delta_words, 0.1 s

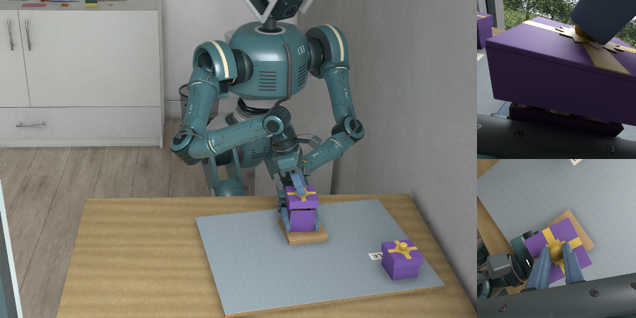R 191 907 1555, 36 93 -4, -17 2 -99, 19. L 198 1009 1523, 8 25 -96, -100 -1 -9, 69. Base. Camera 1054, 1 47 88, 100 -2 0

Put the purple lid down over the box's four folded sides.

R down 6 tipaway 0 close 3 L down 1 tipaway 0 close 4
